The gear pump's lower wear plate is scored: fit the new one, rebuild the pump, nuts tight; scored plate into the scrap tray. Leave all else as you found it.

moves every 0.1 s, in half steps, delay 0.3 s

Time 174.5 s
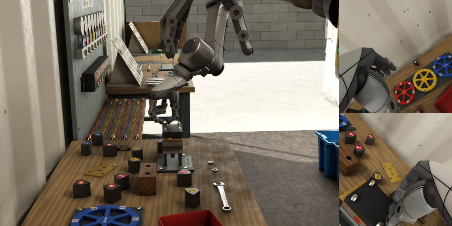C514 R497593577500600501407500464000t518538623i519562623m507547576r489544567e555489646 L516520429500600500600500500104t509510633i525388635m506387635r489387631e602472366

R497502503497384501500t502515494m500501497r500501498e453510458
R497502501500384500500e450534459
R499504502503384499500t502514494m500501498r500501498e442552451
R499504502503384497500
R502504501501384498500t501512495i501493497
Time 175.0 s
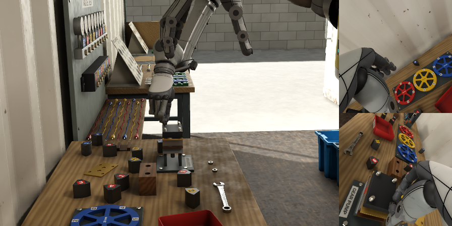C514 R496592577498600499485499401000t518538623i519561623m507548571r489545563e552485642 L515520429500600500600500500104t509510633i525388635m506387635r489387631e602472366

R503504499501384498500t501507497i501496499m500500501
R503504499503382499500m500499503r500499502
R502504501503382499500e448524413
R504504502502384501500t501507498m500500503r500499503
R504504502502384501500
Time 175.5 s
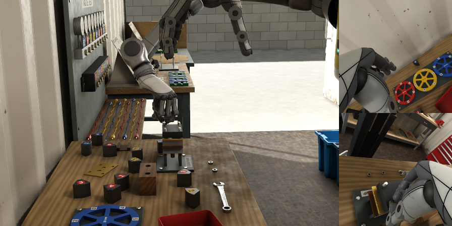C514 R496592577500600499578500438000t518540623i519562623m507548570r489546562e537494626 L515520429500600500600500500104t509510633i525388635m506387635r489387631e602472366

R503504503503384499500
R503504503503384499500e477472431
R503504503502384501500
R502504505500382500500
R502504505501382498500e499472482
